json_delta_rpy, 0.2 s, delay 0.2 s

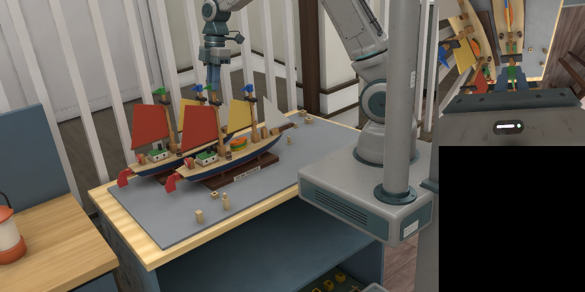R 525 222 324, -1 22 -98, -100 0 1, 15. Base. Camera -566 868 703, 78 -46 -42, -55 -82 -13

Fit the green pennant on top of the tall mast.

{"arm": {"position": {"x": 0.1, "y": 0.2, "z": -0.4}, "grip": 0.00}}
